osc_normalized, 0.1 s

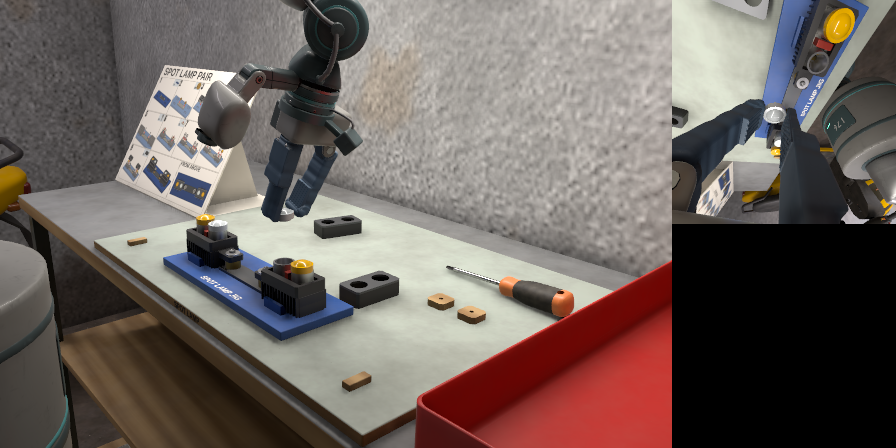R 422 -170 128, -15 30 -94, -98 5 17, 25. Base. Camera -69 -811 362, 65 69 -30, 73 -68 0

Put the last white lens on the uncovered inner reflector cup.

[-0.079, -0.097, -0.023, 0.000, 0.000, 0.000, 0.53, 0.000, 0.000, 0.000]
